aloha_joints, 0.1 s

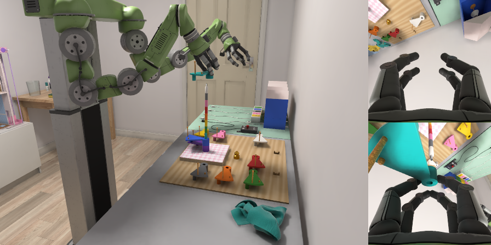R joints -33 0 87 60 63 -147 -34, 504 92 1172, 44 36 -82, -62 78 0, 23, tips 18 -19 146, 18 20 146, -18 5 146, -18 -4 146. L joints 46 24 75 29 98 -137 -92, 578 465 1171, 61 -36 -71, 50 87 0, 43, tips 18 30 147, 18 -29 146, -18 -30 147, -18 30 146. Torso joints 698. Base. Camera 762 -995 1310, -32 89 -31, 94 33 -1
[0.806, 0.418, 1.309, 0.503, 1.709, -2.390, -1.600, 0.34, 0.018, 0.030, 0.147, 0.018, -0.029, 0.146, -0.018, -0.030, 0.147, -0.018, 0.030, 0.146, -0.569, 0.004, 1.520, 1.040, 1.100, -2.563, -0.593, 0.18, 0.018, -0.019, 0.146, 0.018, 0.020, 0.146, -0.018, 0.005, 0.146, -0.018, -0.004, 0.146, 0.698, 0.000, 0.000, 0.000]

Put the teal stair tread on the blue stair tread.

[0.805, 0.420, 1.304, 0.504, 1.705, -2.387, -1.603, 0.34, 0.018, 0.030, 0.147, 0.018, -0.029, 0.147, -0.018, -0.030, 0.147, -0.018, 0.030, 0.147, -0.614, -0.054, 1.548, 1.062, 1.033, -2.575, -0.510, 0.07, 0.018, 0.004, 0.135, 0.018, -0.013, 0.130, -0.018, -0.024, 0.126, -0.018, 0.026, 0.125, 0.698, 0.000, 0.000, -0.001]
